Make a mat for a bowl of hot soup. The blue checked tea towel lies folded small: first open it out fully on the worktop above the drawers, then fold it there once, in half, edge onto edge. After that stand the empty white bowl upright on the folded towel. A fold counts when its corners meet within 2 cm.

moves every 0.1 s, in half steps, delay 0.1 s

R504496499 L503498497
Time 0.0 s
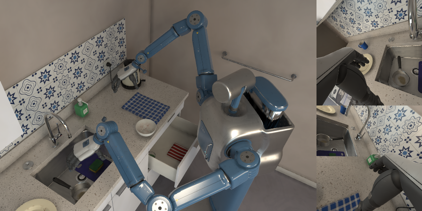C543 R453814632500600500403500475136t521485675i530648677m506649678r482650673l460647646e569685646 L416804467500600500597500525136t521516675i530351677m506351678r482350673l460353646e513788395

R503492497 L503494497
R503484497e487492500 L504484499e497486505
R503470497e486476502 L504470499e497472505
R504456499e487464503 L503456497e498460507
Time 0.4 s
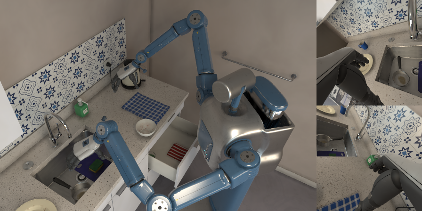C543 R453809632500600500403500475136t521485675i530648677m506649678r482650673l460647646e570682646 L416800467500600500597500525136t521516675i530351677m506351678r482350673l460353646e513785395

R504448499e490458501 L503448497e497454508
R503444497e492458499 L504444499e497452508
R502448499e490460501 L504450499e495454507
R502454499e487462500 L503456500e497458505
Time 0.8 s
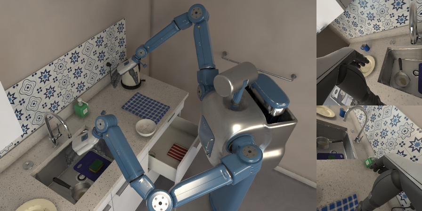C543 R453800632500600500403500475136t521485675i530648677m506649678r482650673l460647646e570672646 L416790467500600500597500525136t521516675i530351677m506351678r482350673l460353646e513775395

R504458499e487464500 L502458499e498460507
R503456497e489464502 L503456497e498460507
R503454497e489462502 L503456497e497460505
R504456499e487462500 L504456499e497460505
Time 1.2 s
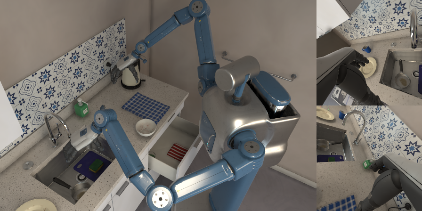C543 R453791632500600500403500475136t521485675i530648677m506649678r482650673l460647646e570664646 L416781467500600500597500525136t521516675i530351677m506351678r482350673l460353646e513766395

R504458499e486464502 L504458499e497460505
R503458497e487464503 L504458499e497460505
R503456497e487464503 L503458497e497460505
R504456499e489464502 L503458497e497460505
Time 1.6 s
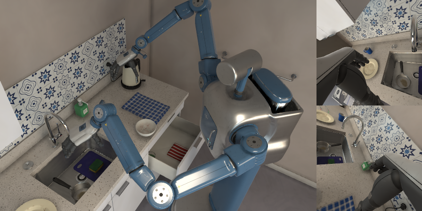C543 R453782632500600500403500475136t521485675i530648677m506649678r482650673l460647646e570655646 L416773467500600500597500525136t521516675i530351677m506351678r482350673l460353646e513757395

R504460499e486466502 L503460497e497462505
R503468497e480468504 L504470499e500466506
R503482497e481482506 L504482499e500480506
L503494497e500492503
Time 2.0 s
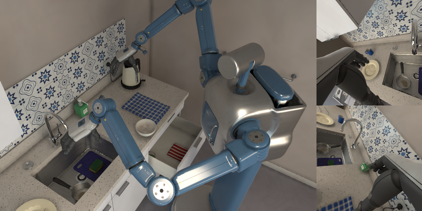C543 R453776632500600500403500475136t521485675i530648677m506649678r482650673l460647646e569648646 L416766467500600500597500525136t521516675i530351677m506351678r482350673l460353646e513751395

Le497498505
hold
hold
hold
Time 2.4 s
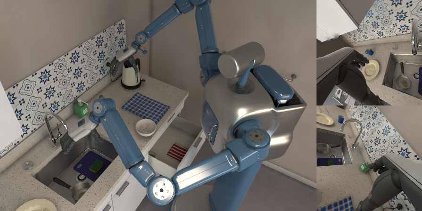C543 R453776632500600500403500475136t521485675i530648677m506649678r482650673l460647646e570648647 L416767467500600500597500525136t521516675i530351677m506351678r482350673l460353646e513751395

Rt500498500i500503499m500501500
Rt500488495i500514493m500508495r500504498l500501499
Rt497477488i500525485m500514490r500515491l499508495
Rt500470480i500529478m500525481r500528481l497520485
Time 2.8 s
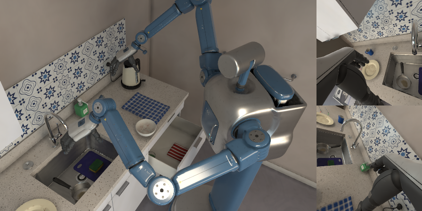C543 R453776632500600500403500475136t521473670i530661672m506656673r482655670l460647646e570648647 L416767467500600500597500525136t521516675i530351677m506351678r482350673l460353646e513750395

Rt500475479i500524478m500524480r500526478l497525479
Rt503485486i500513486m500515486r500523479l497522478
Rt498494493i500506491m500512488r500511488
Rt500498497m500507493r500505494
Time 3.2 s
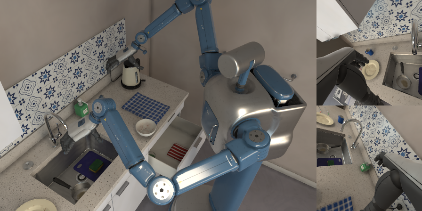C543 R453776632500600500403500475136t521448650i530684650m505680653r482686644l457672625e570648647 L416767467500600500597500525136t521516675i530351677m506351678r482350673l460353646e513750395

Rl499505494
Rl499505494
R502498496l499505493
R499500490498498501500l499503495
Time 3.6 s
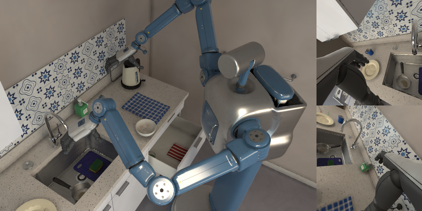C543 R453776632500600500403500475136t521447649i530685647m505685648r482686643l456678618e569648646 L416767467500600500597500525136t521516675i530351677m506351678r482350673l460353646e513750395

R497504484498496504500
R496508480498496504500
R495508476498494504500
R491510471497494505500e472520511
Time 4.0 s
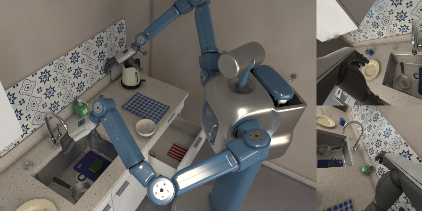C543 R451778628497600498404497472136t521448649i530685647m505685648r482686643l457677619e568650649 L416767467500600500597500525136t521516675i530351677m506351678r482350673l460353646e513750395

R488514465495492507500e469524513
R487516461495492507500e470530518
R486516456494492508500e471534522
R485518452495490510500
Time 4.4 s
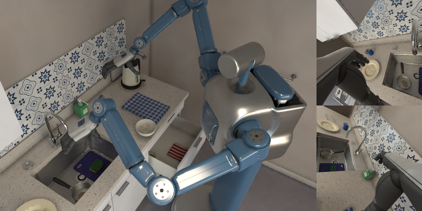C543 R447782620493600495406492467136t521448649i530685647m505685648r482686643l457677619e564655651 L416767467500600500597500525136t521516675i530351677m506351678r482350673l460353646e513751395

R485520449495490510500
R484520448494490511500
R481518445492492512500
R484520442492492512500
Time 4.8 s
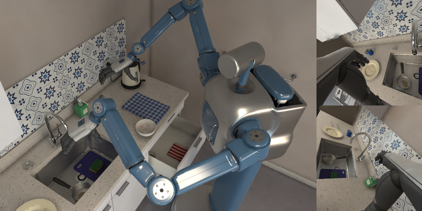C543 R442787609486599490410484460136t521448649i530685647m505685648r482686643l457677619e559663656 L416767467500600500597500525136t521516675i530351677m506351678r482350673l460353646e513750395

R484520442493492514500
R484520442495494515500
R486520444495494515500e472570532
R488520444493494514500
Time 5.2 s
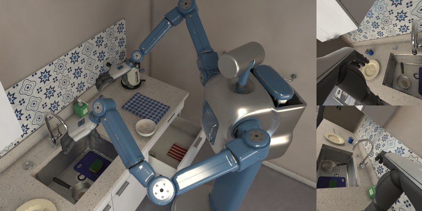C543 R438791597478597486414474457136t521448649i530685647m505685648r482686643l457677619e554672661 L416767467500600500597500525136t521516675i530351677m506351678r482350673l460353646e513750395

R488520444493496514500
R490520448495498515500e478582532
R491518453496500514500e478588530
R496520456496502511500e482590528
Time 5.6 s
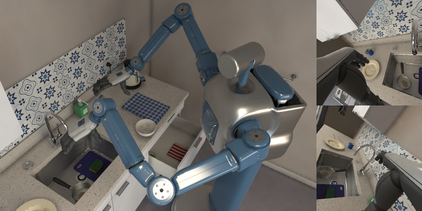C543 R434796586470594482417465456136t521448649i530685647m505685648r482686643l457677619e550688667 L416767467500600500597500525136t521516675i530351677m506351678r482350673l460353646e513750395

R497520460498502510500e485590526
R501520465499504508500e488592523
R504520468501504507500e491592521
R508522472502504506500e496594520
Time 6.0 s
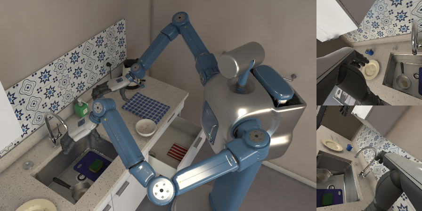C543 R433801578464592483418460458136t521448649i530685647m505685648r482686643l457677619e548705672 L416767467500600500597500525136t521516675i530351677m506351678r482350673l460353646e513750395

R510524478504504505500e497596515
R515524484503506503500e507596515
R521524487503506500500e509594511
R522524489504504499500e516596510
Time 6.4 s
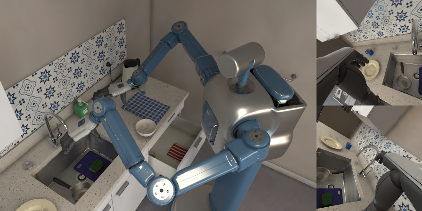C543 R435807574463592487417460461136t521448649i530685647m505685648r482686643l457677620e549723675 L416767467500600500597500525136t521516675i530351677m506351678r482350673l460353646e513751395

R526522493506502498500e519598507
R533526495506502495500e525598505
R534524500506502495500e528590502
R537522500506500495500e530586498
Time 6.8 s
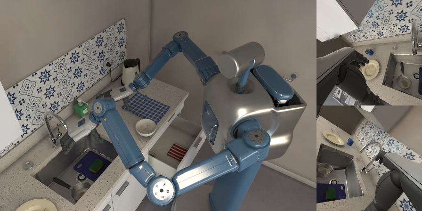C543 R439813573465593492415465460136t521448649i530685647m505685648r482686643l457677620e554742676 L416767467500600500597500525136t521516675i530351677m506351678r482350673l460353646e513751395

R540524500506498492500e530582495
R542524503506498489500e532578494
R542524503506498489500e532576491
R544522505506496489500e532570488
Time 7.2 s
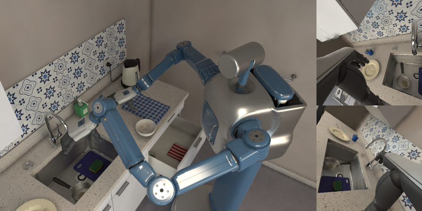C543 R449820574473596496413474457136t521448649i530685647m505685648r482686643l457677620e563759675 L416767467500600500597500525136t521516675i530351677m506351678r482350673l460353646e513751395

R545520503506496489500e534568487
R548522503506494489500e535564486
R549522505506494489500e534558484
R549520505504492489500e535554483
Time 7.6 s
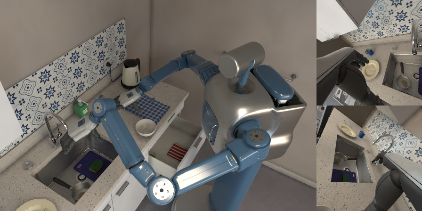C543 R459825576481598499414483453136t521448649i530685647m505685648r482686643l457677620e572774672 L416767467500600500597500525136t521516675i530351677m506351678r482350673l460353646e513750395

R549518505504492489500e534552481
R549516505504492489500e531548481
R549516505504490489500e531542481
R548514503504490489500e530540479
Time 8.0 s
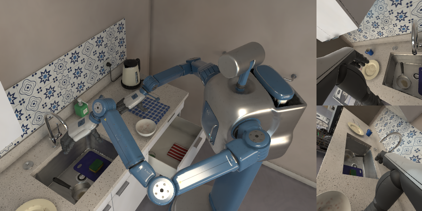C543 R468829577487599500416489447136t521448649i530685647m505685648r482686643l457677620e583785668 L416767467500600500597500525136t521516675i530351677m506351678r482350673l460353646e513751395

R546512505503490492500e530536479
R546512505503490492500e528534481
R544510505501490492500e526532481
R539506503501490492500e521528482
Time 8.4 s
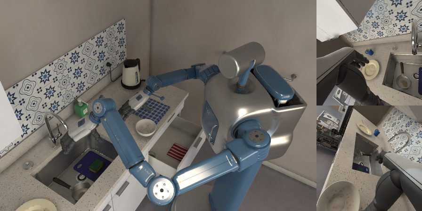C543 R479833578493600500420495440136t521448649i530685647m505685648r482686643l457677620e592793663 L416767467500600500597500525136t521516675i530351677m506351678r482350673l460353646e513751395

R539506503502492493500e520524483
R537506503502492493500e518520484
R534506502500492494500e517520486
R531502502500492494500e514516488
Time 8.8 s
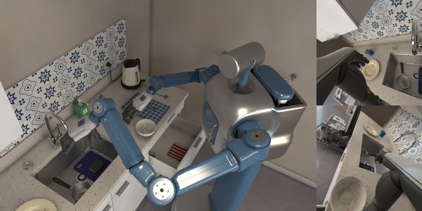C543 R487834579497600500424498435136t521448649i530685647m505685648r482686643l457677619e599798659 L416767467500600500597500525136t521516675i530351677m506351678r482350673l460353646e513750395

R528504502500494494500e511514488
R524502500500494497500e509512489
R521502500500494497500e506510492
R518500500e503508495
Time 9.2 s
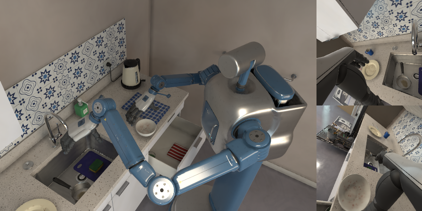C543 R491835580499600500427499431136t521448649i530685647m505685648r482686643l457677620e603801656 L416767467500600500597500525136t521516675i530351677m506351678r482350673l460353646e513751395

R516498500500498497500e500506494
R511498501e497506497
R507498499500498500500e494502500
Re491500502
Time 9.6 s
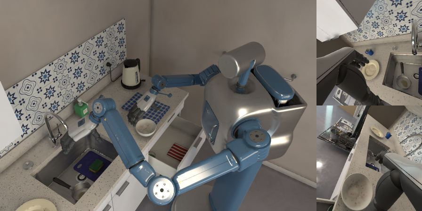C543 R493835580500600500428500430136t521448649i530685647m505685648r482686643l457677620e605802655 L416767467500600500597500525136t521516675i530351677m506351678r482350673l460353646e513751395

hold
hold
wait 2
R506496498
R506494498
